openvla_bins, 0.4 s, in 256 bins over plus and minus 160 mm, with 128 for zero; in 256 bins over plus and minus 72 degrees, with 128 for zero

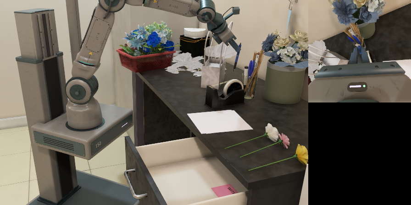R 342 -228 1349, 65 53 54, 17 59 -79, 11. Camera 711, -1 -93 -38

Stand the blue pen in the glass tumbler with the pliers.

153 125 136 126 127 126 19
